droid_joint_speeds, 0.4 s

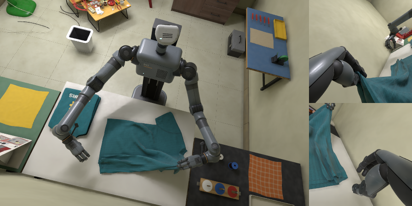R joints 56 40 -13 43 98 -70 -67, 751 -289 136, 24 36 -90, 50 75 43, 32, tips 17 23 123, 26 71 124, 6 71 124, -15 71 121. L joints 33 31 22 78 94 -83 -59, 665 305 210, 37 -60 -71, -36 61 -71, 0, tips 7 -47 121, 23 -44 122, 6 -58 128, -13 -47 121. Torso joints 621. Base. Camera 793 24 1324, -40 3 -92, -24 96 13

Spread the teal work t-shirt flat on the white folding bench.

[-0.27, 0.07, -0.22, 0.61, -0.23, 0.52, 0.70, 0.67, 0.000, 0.000, 0.000, 0.000, 0.000, 0.000, 0.000, 0.000, 0.000, 0.000, 0.000, 0.000, 0.00, 0.00, 0.00, 0.00, 0.00, 0.00, 0.00, 1.00, 0.000, 0.000, 0.000, 0.000, 0.000, 0.000, 0.000, 0.000, 0.000, 0.000, 0.000, 0.000, -0.002, 0.000, 0.000, 0.000]
